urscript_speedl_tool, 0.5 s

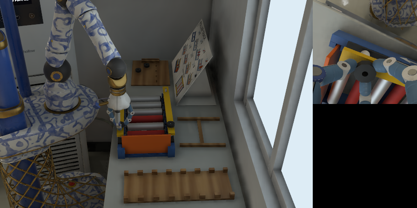R -137 950 1234, 1 100 -1, 7 1 100, 26, tips 0 -21 146, 18 11 146, -18 11 146. Base. Camera 1071, 0 57 82, 100 0 0

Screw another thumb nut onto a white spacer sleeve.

speedl(in_tool([0.001, 0.000, 0.004, -0.01, 0.01, 1.22]), a=5)
rq_move(236)
set_thumb([0.000, 0.002, -0.001])
set_index([-0.002, -0.001, -0.001])
set_middle([0.003, -0.001, -0.002])
set_base([0.000, 0.000, 0.000])
